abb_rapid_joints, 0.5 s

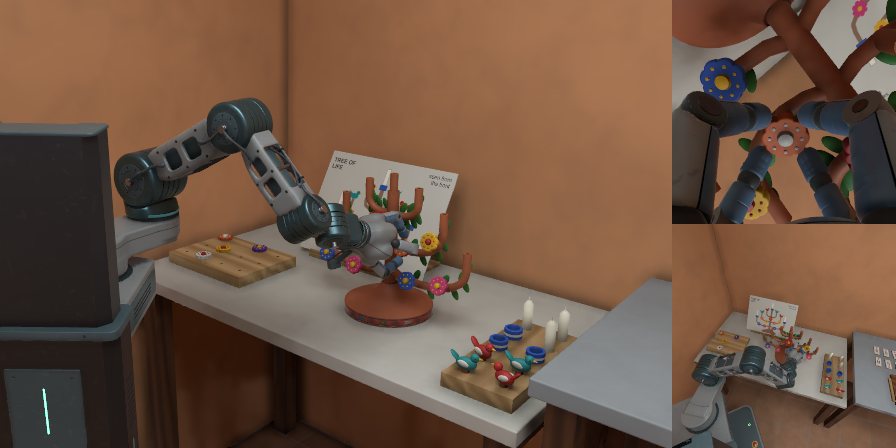R joints 35 86 53 95 -64 4 -62, 234 -623 180, 69 -60 -41, 36 -20 91, 39, tips 0 -27 157, 29 0 157, 0 31 157, -29 0 157. Torso joints 574. Base. Camera -1284 -446 712, 95 -2 -30, -2 -100 2
MoveAbsJ [35.0,85.6,53.0,94.8,-64.3,4.4,-61.7], vmax, fine, tool0;
g_MoveTo 39.0;
Set_thumb [0.0,-27.5,156.9];
Set_index [29.0,0.0,157.2];
Set_middle [0.0,30.6,156.7];
Set_ring [-28.7,0.0,157.3];
Set_torso [573.6];
Set_base [0.0,0.0,0.0];

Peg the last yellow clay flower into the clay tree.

MoveAbsJ [35.0,85.7,52.9,94.9,-64.4,4.4,-61.6], vmax, fine, tool0;
g_MoveTo 46.5;
Set_thumb [0.0,-34.5,156.9];
Set_index [34.6,0.0,157.2];
Set_middle [0.0,34.3,156.7];
Set_ring [-35.4,0.0,157.3];
Set_base [0.0,-0.1,0.0];
